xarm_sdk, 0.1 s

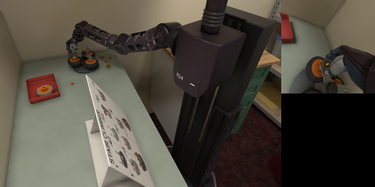R 268 -756 105, 0 1 -100, 43 -90 -1, 18, tips 13 24 104, 21 54 105, 5 55 104, -9 33 52, -18 33 48. Base. Camera 629 371 746, -47 -60 -65, -80 61 2
arm.set_servo_cartesian([267.9, -756.1, 104.5, -179.4, -0.2, 25.5])
arm.set_gripper_position(194)
arm.move_thumb(12.9, 23.6, 104.1)
arm.move_index(20.6, 53.6, 104.9)
arm.move_middle(5.4, 55.4, 104.3)
arm.move_ring(-8.6, 33.5, 52.3)
arm.move_little(-17.7, 32.5, 47.6)
base.move(0.0, 0.0, 0.0)

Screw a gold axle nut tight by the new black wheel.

arm.set_servo_cartesian([268.3, -755.9, 104.6, -179.4, -0.2, -4.7])
arm.set_gripper_position(36)
arm.move_thumb(14.5, 42.9, 97.5)
arm.move_index(18.4, 43.7, 101.9)
arm.move_middle(5.3, 47.4, 101.3)
arm.move_ring(-8.6, 33.5, 50.3)
arm.move_little(-16.8, 33.5, 46.2)
base.move(0.0, -0.1, 0.0)
